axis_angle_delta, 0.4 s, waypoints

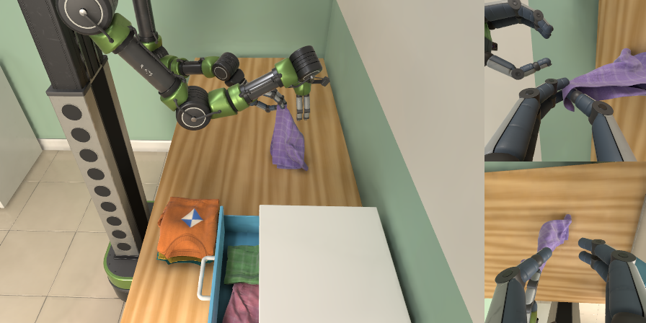R 624 -56 1052, 8 7 -99, 5 -100 -6, 40, tips 0 -29 146, 12 28 146, -12 28 147. L 562 19 1025, 94 -24 -25, -23 11 -97, 0, tips 0 3 145, 12 -3 147, -12 -4 148. Base. Camera 470 -1089 1765, -3 74 -67, 100 3 -1

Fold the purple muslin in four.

right position: 0.1 -1.4 1.0; rotation: -0.86 0.42 0.30 0.1; gripper: 4.0; thumb: 0.0 0.0 0.0; index: 0.0 0.0 0.0; middle: 0.0 0.0 0.0
left position: 0.5 1.4 1.1; rotation: 0.96 -0.09 -0.28 5.6; gripper: 0.1; thumb: 0.0 -2.4 -1.5; index: 0.0 1.8 -1.0; middle: 0.0 2.2 -1.2
base: 0.0 0.0 0.0
